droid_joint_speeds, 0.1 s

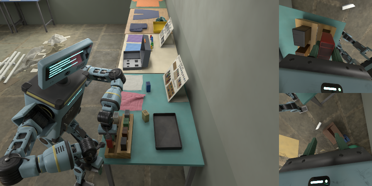R joints 144 64 -121 114 102 -83 -41, 437 -345 1006, -2 1 -100, 100 -8 -2, 60. L joints 125 -5 -105 87 103 -76 13, 414 -104 957, 1 1 -100, -97 -25 -1, 37. Torso joints 440. Base. Camera 833 -764 1975, -23 73 -64, 96 29 -2

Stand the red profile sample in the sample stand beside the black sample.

[-0.01, 0.00, 0.00, 0.00, 0.00, 0.01, 0.00, 0.45, -0.17, -0.04, -0.15, -0.03, -0.15, 0.15, 0.03, 1.00, 0.002, 0.000, 0.000, 0.00]
